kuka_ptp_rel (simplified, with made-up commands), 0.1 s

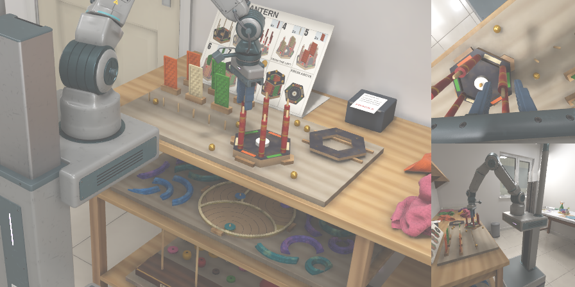R joints -15 41 -49 117 46 44 -33, 470 -181 149, 0 0 -100, 50 87 0, 36. Torso joints 586. Base. Camera -1044 -1118 1027, 72 49 -50, 58 -81 5

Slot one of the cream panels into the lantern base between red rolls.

PTP_REL {A1 -2.22, A2 -1.08, A3 -2.83, A4 -0.71, A5 -1.39, A6 2.50, A7 1.84}
